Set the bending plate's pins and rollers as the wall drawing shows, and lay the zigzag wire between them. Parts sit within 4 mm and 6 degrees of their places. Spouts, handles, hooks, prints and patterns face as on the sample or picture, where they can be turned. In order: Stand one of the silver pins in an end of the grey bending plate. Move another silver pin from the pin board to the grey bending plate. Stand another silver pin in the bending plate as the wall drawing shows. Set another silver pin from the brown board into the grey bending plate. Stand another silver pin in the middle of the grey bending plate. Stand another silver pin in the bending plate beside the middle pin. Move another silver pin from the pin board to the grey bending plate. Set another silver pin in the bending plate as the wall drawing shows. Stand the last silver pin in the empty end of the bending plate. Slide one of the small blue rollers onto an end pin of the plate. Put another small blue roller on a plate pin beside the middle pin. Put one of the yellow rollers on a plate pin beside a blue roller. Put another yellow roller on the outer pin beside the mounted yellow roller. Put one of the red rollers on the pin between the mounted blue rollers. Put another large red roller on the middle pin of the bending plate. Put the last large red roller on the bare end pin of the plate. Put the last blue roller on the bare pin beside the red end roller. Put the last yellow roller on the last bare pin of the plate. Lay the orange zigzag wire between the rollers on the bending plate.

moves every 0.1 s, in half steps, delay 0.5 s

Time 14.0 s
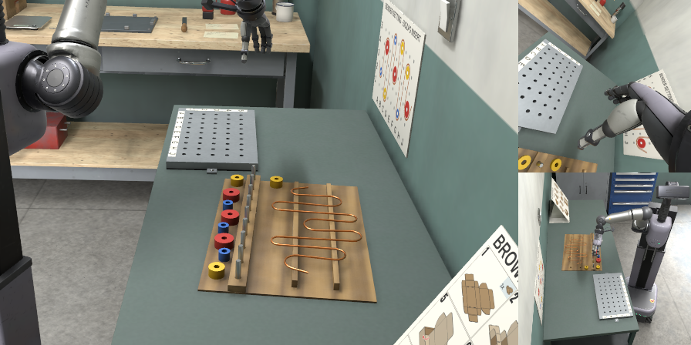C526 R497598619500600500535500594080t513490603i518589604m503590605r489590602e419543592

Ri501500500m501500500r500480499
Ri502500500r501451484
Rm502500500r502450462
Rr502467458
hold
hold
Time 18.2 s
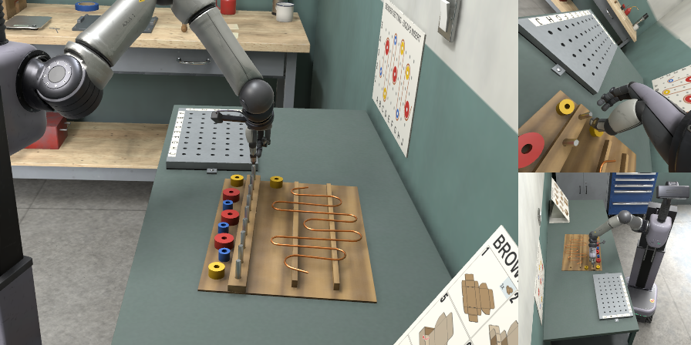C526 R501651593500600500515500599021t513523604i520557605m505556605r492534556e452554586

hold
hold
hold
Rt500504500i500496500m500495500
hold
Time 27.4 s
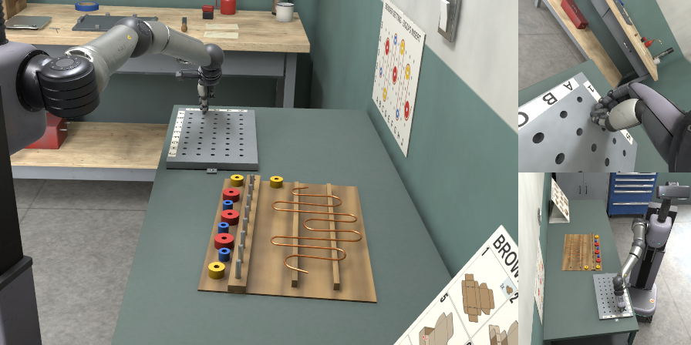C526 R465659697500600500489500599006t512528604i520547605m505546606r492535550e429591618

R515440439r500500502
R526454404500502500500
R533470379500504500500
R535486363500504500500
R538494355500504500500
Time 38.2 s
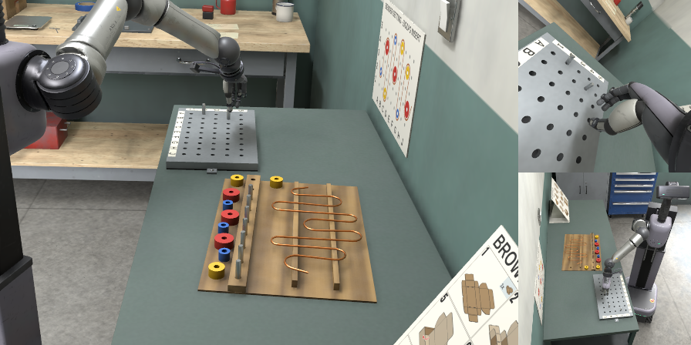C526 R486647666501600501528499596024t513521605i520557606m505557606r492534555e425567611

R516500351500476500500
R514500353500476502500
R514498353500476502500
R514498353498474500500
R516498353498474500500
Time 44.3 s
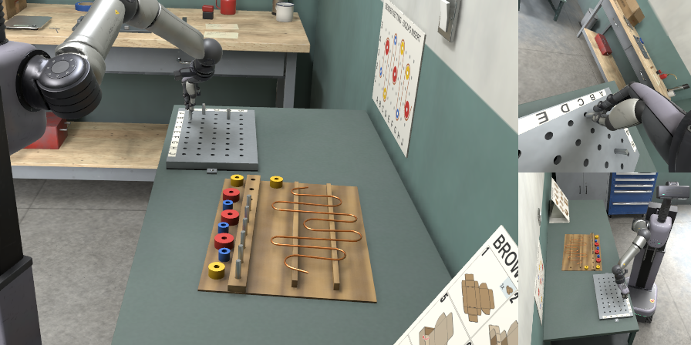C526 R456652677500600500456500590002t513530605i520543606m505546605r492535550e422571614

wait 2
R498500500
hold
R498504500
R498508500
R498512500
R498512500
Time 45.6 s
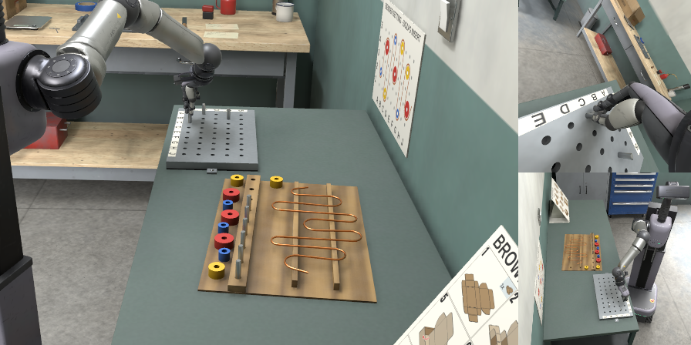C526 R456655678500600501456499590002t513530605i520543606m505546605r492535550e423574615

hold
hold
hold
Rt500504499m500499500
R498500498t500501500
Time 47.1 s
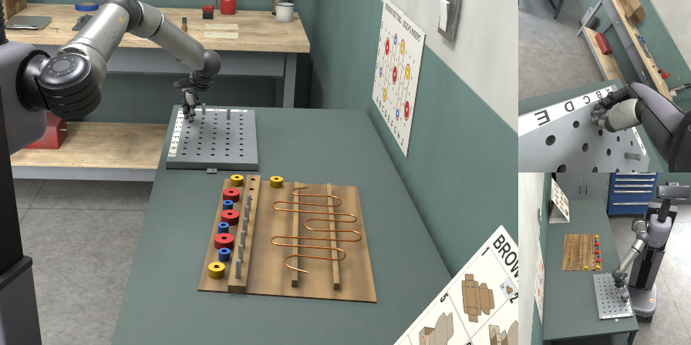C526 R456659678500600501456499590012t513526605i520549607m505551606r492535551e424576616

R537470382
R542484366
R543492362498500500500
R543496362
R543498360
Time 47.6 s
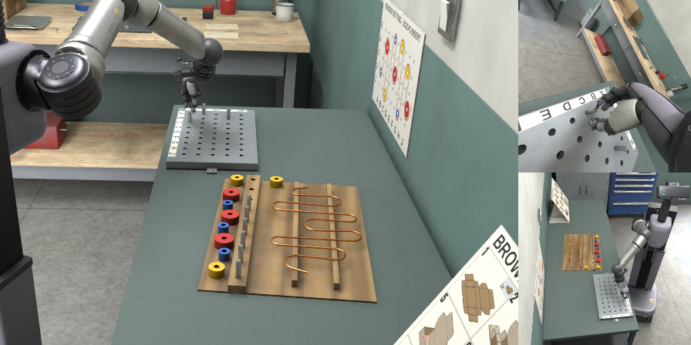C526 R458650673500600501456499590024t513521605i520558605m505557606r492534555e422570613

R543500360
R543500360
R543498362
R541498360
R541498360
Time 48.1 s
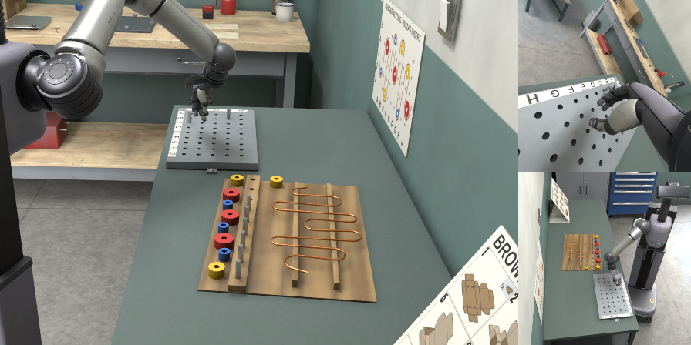C526 R467647646500600501456499590024t513521605i520558605m505557606r492534555e425559607

R543500360
R543500362
R543498362
R543498362
R543498362
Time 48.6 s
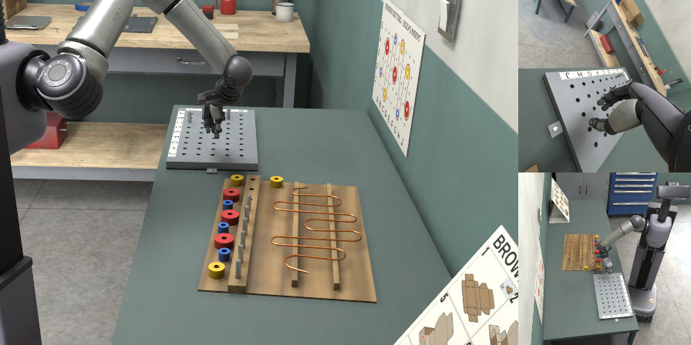C526 R477647618500600501456500590024t513521605i520558605m505557606r492534555e435554599

R543500362
R542500366
R539502376
R534504387
R527510407
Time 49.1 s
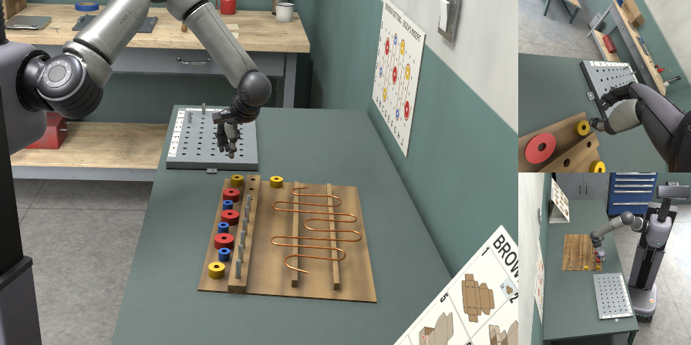C526 R487647590500600501456500590024t513521605i520558605m505557606r492534555e448554590

R521516426
R514520449
R508518471
R504512486
hold
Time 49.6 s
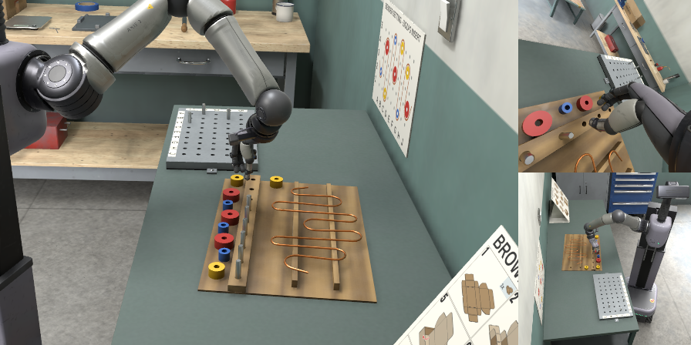C526 R496648564500600500456500590024t513521605i520558605m505557606r492534555e461558578

R498502500
hold
hold
hold
R498518502t500505500i500496500m500495500
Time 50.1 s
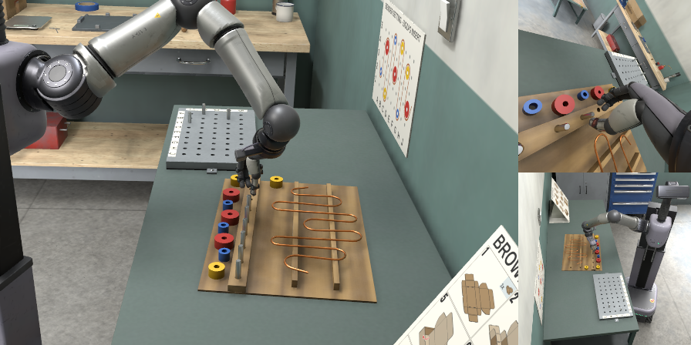C526 R499651555500600500456500590024t513521605i520558605m505557606r492534555e467562572

R500536502t500506500i500495500m500494500
R500544502t500506500i500495500m500494500
R500538502t500506500i500495500m500494500
R498524502t500505500i500495500m500494500
Rt500506500i500494500m500494500
Rt500506500i500494500m500494500
Rt500501499i500494499m500498499
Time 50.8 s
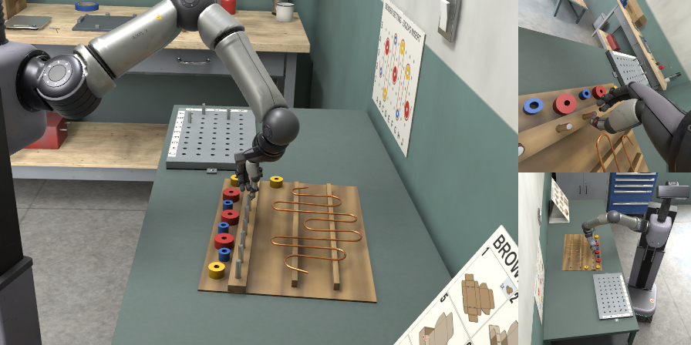C526 R499654556500600500456500590017t513524605i520555605m505554606r492534555e468563572

Rt501506498i500498499m500497498
Rt501508497r500500498
R498496500
R498490500i499498499r500500497
R498472500t500505498i499496498
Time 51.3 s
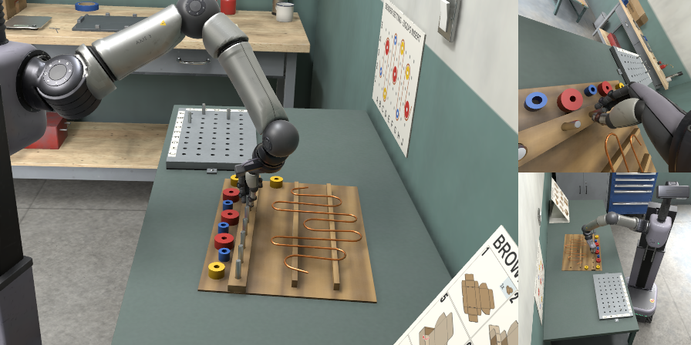C526 R499659556500600500456500590004t513531605i520548606m505546606r492534555e470566571

R497456506
R496446530r500501498
R495444560
R495458594500504500500
R494474620500508500500e453474553
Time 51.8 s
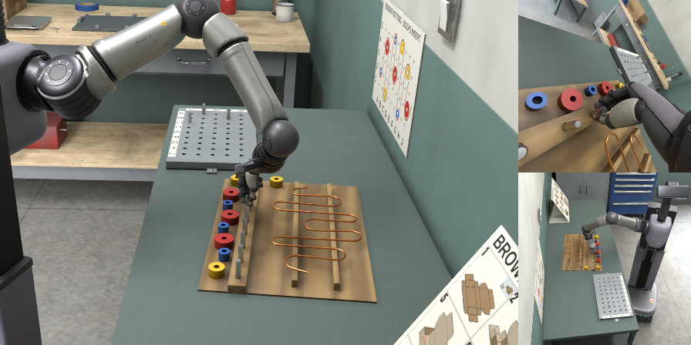C526 R499659556500600500456500590002t513532604i521549606m506545605r492534553e470566571

R494488634500510500500e453480555
R491494642502512500500
R491496642500512500500
R491498644500512500500
R491498644500512500500
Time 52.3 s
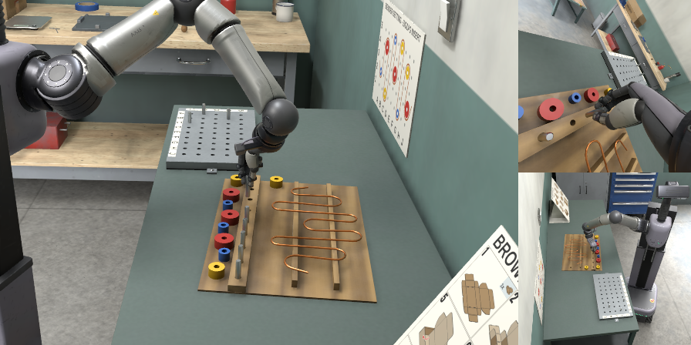C526 R498650563500600500456500590002t513532604i521548605m506545605r492535551e464561577

R491498644502512500500
R491498642502512500500
R491498642502512498500
R491498642502514498500
R491498642500514498500
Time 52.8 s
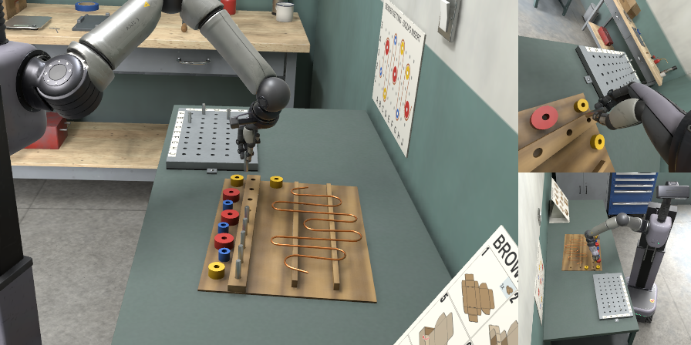C526 R497648591500600499463501593002t513532604i521548605m506545605r492535550e454558588

R491498642500514500500
R491498642500512500500
R491498640502512500500t501505499
R491498638502512500500
R491502626502510498500
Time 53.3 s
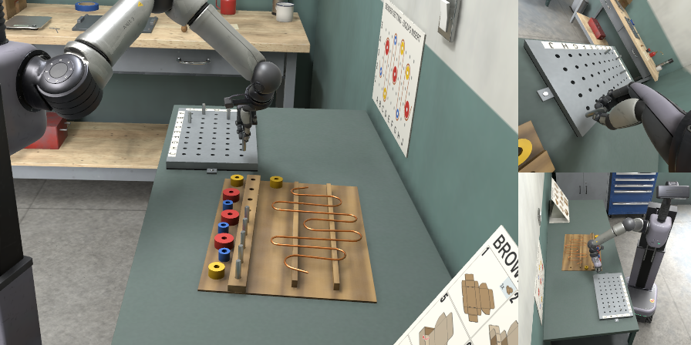C526 R495648621500600500471500596002t513532604i521548605m506545605r492535550e445561599

R492506612502508498500
R493514592502506498500
R496520570
R496522546
R497520526
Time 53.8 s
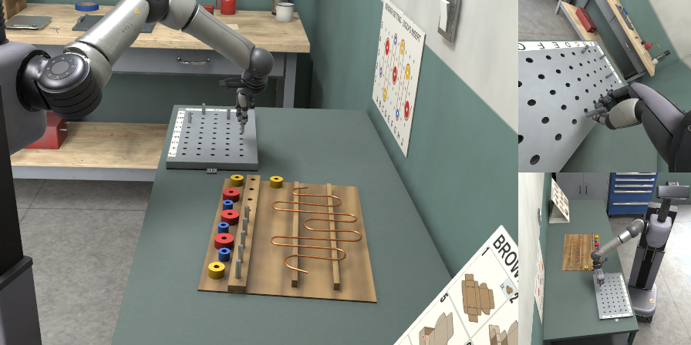C526 R494648650500600499480501598002t513532604i521548605m506544605r492535550e440569607

R497514512
hold
hold
hold
hold
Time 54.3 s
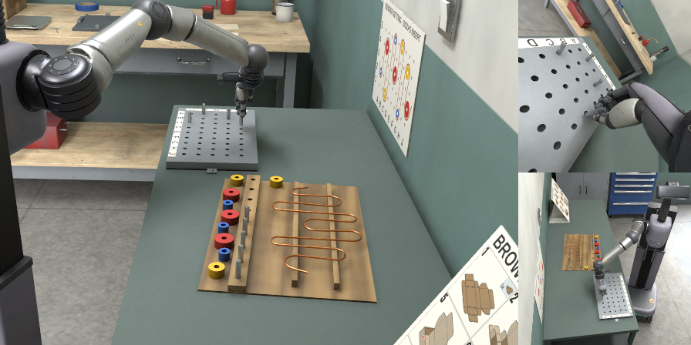C526 R493652668500600500484500599002t513532605i521548605m506544605r492535550e440579611

R498498498
R500500498
R500502498
R498506500
R498510500
R496512500t502506498m500499500
R498512498
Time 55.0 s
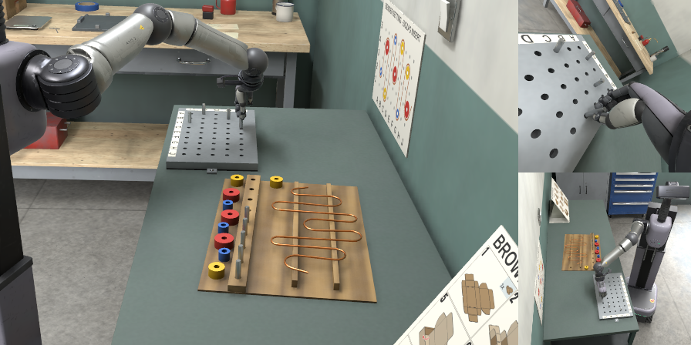C526 R493654670500600500484500599002t513532605i521548605m506544605r492535550e441581611

R498512498
R498512498t501504499m500499500
R496512500
R496510500
hold
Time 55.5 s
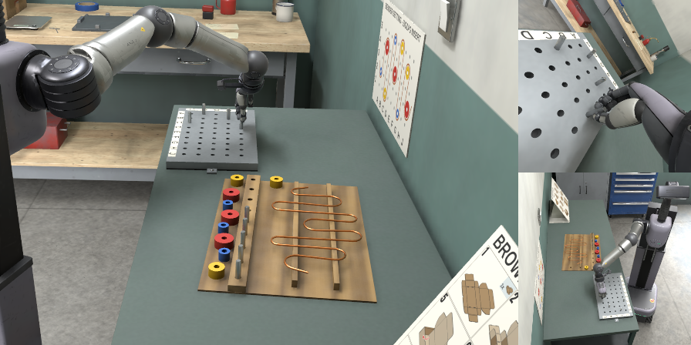C526 R493656670500600500484500599002t513532604i521548605m506545605r492535550e441582611

hold
hold
hold
Rt500502500i499498500
R498500500t500500499i500499500m500499500
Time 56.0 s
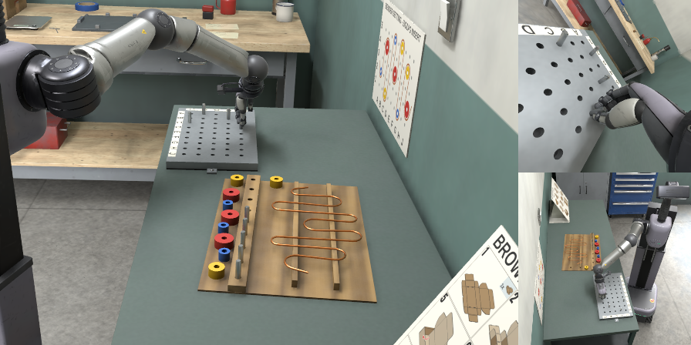C526 R493659670500600500484500599002t514532605i521548605m506545606r492535550e442584611

Rt500499500i500502500m500502500
Rt500497500i500503500m500503500
R498496498t500496500i500504500m500505500
R496490498t500492500i500508500m500512500r500500501
R496476500t500492500m500511500r500499503
R496460500r500499504
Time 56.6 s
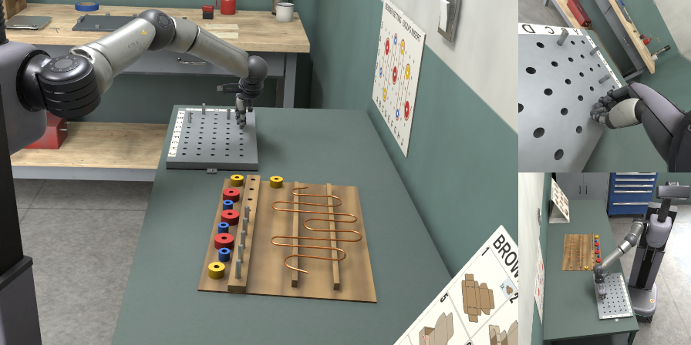C526 R493659670500600500484500599003t513531605i521548606m506544606r492535550e442584611

R498446484
R499440458i499500500r500500502
R501446424500498500500t499500500
R501462391500496500500r500500501
R500478371500494500500
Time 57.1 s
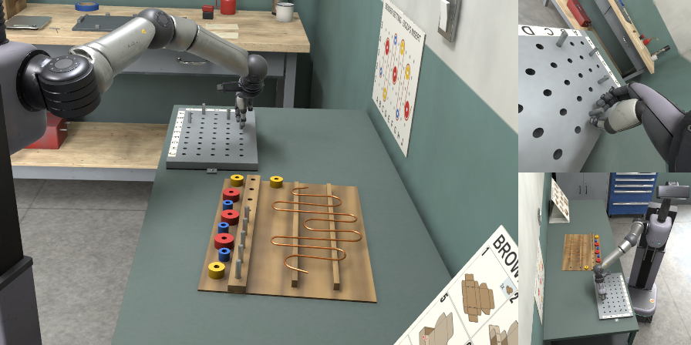C526 R493658670500600500484500599021t513523605i521557605m506556606r492534552e442584611

R499490359500492500500
R499496357498490500500
R499498355498490502500
R499498355498490502500
R501498355500490502500
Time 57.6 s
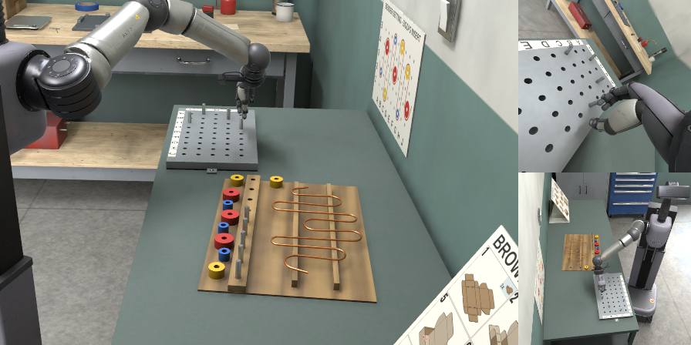C526 R494648657501600501483500599024t512521605i520557605m506558606r492534555e439573609

R501498355500490500500
R501498357500490500500
R499498357498490500500
R499498357498490500500
R501498357500490500500
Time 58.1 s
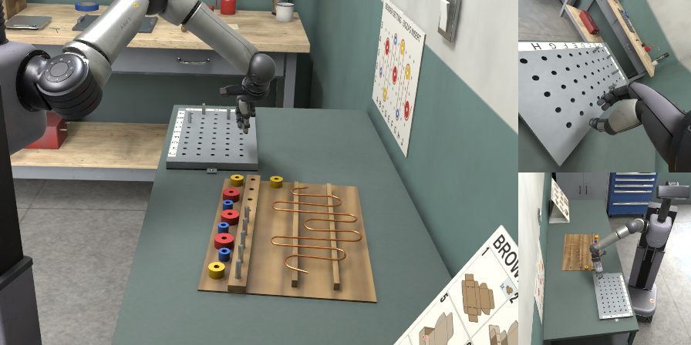C526 R495647628500600500477500597024t512521605i520557605m506558606r492534555e441563602

R501500357500490500500
R501500357500490500500
R501500357498490502500
R501498357498490502500
R501498359498490500500
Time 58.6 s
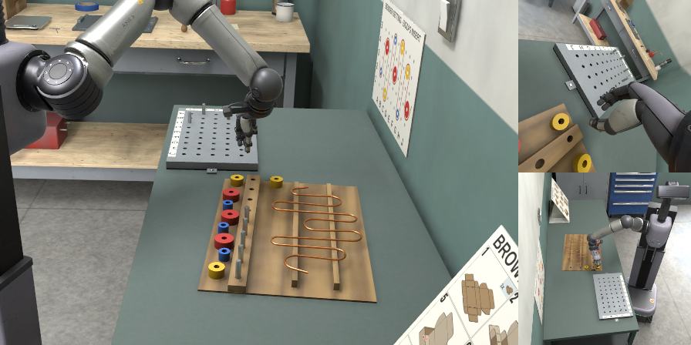C526 R496647599501600500470500595024t512521605i520557605m506558606r492534555e449558593

R500500367500492500500
R501502379500494500500
R501508395500496500500
R500512415498496500500
R500518437
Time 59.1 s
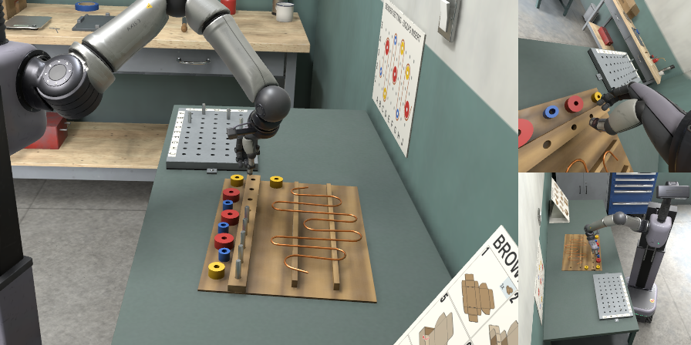C526 R497647569500600500463500593024t512521605i520557605m506558606r492534555e459559583

R499520462
R498516480
R497510492
hold
R498500500
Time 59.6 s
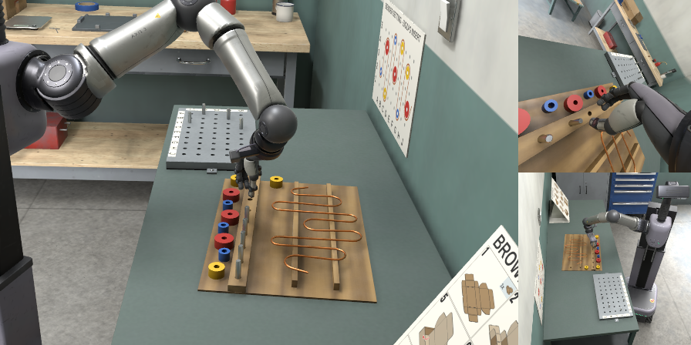C526 R498649547500600501460499591024t512521605i520557605m506558606r492534555e468563571

hold
hold
R500518502t500506500i500495500m500494500
R500536502
R500544502i500494500m500494500
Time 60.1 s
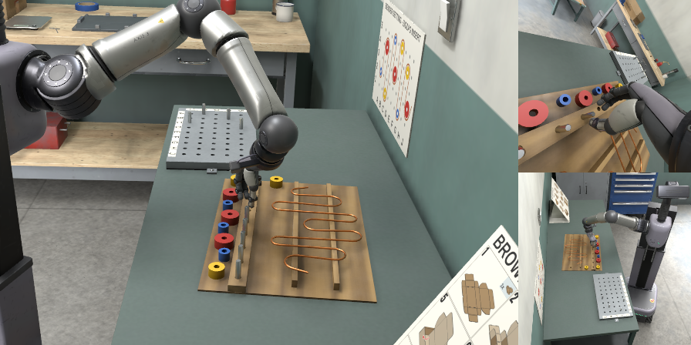C526 R498652543500600500459500591024t512521605i520557605m506558606r492534555e470565568

R498540502t500505500i500494500m500494500
R498524502t500505500i500494500m500494500
Rt500505500i500494500m500493500
Rt500506500i500494500m500493500
Rt500502499i500497499m500498499
Rt501507497m499497497r500500499
Rr500500497
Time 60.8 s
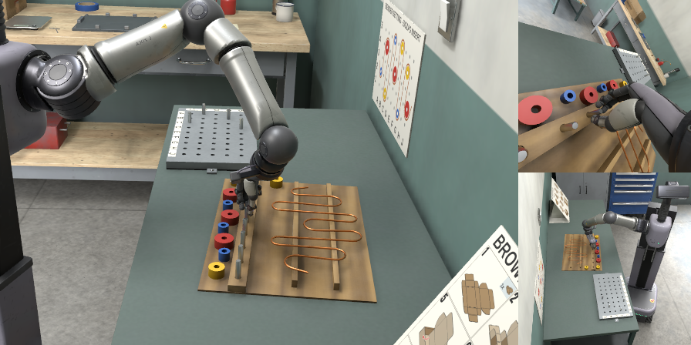C526 R498658543500600500459500591011t512527605i520551606m506551606r492534555e472568566

R498496500
R498490502t500505499i499497499
R498472502i499496498m500499500r500500498
R497456506
R492446529
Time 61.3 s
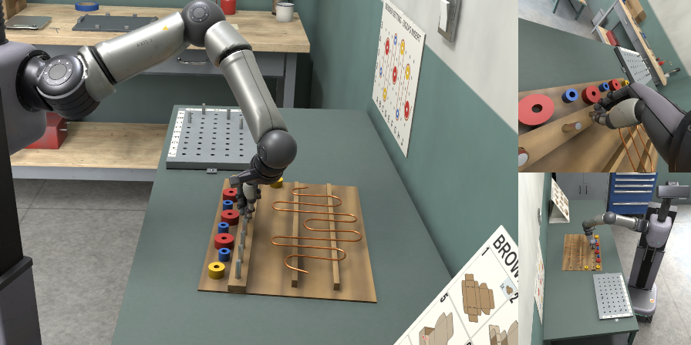C526 R498659543500600500459500591003t512530605i520546606m506546606r492534555e473569566

R487444561i499497499r500501499
R480458596
R475472624e445462570
R471488640t501503499e441468571
R471494643
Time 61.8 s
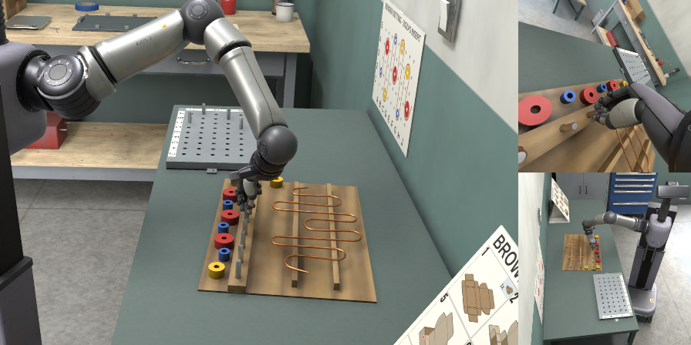C526 R498656543500600500459500591002t512532604i521547605m505546605r492534551e472568567

R470498645
R470498645
R470498645
R470498645
R470498645
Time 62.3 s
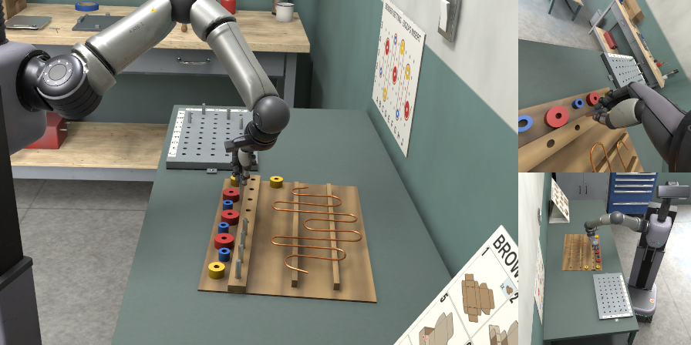C526 R494648562500600500459500591002t512532604i520547605m505546605r492535550e462560580

R470498645t501505498i499496499
R470498645
R468498645
R468498645
R471498643
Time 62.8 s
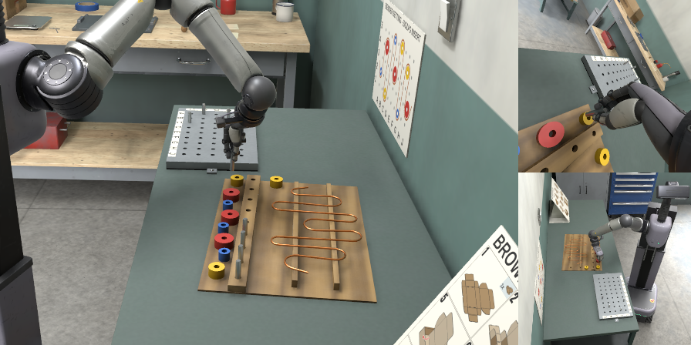C526 R489648592500600499459501591002t512531604i520547605m505546605r492535550e448557593

R471498643
R471500642
R472502632
R474506618
R478512596
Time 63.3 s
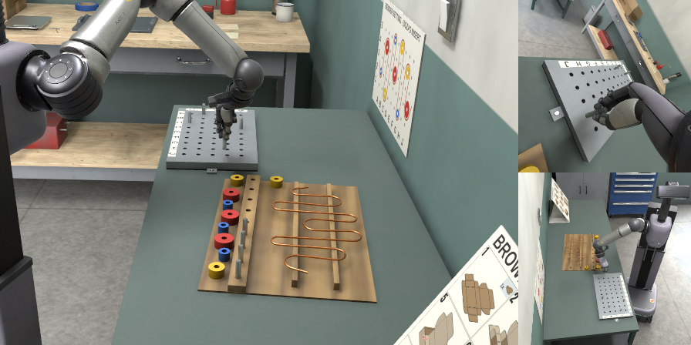C526 R483648621500600499459501591002t513532604i520547606m505546605r492535550e437559603

R483520574
R488524549t500504499
R492522529
R497514512
R498506504
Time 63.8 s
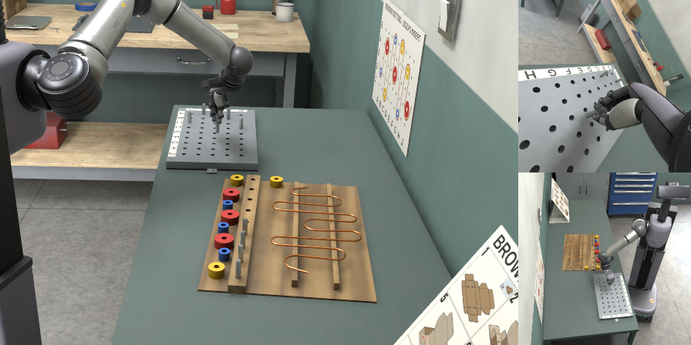C526 R477649649500600499459501591002t513532604i520547606m505546605r492535550e430566609

hold
hold
hold
R498498500
hold
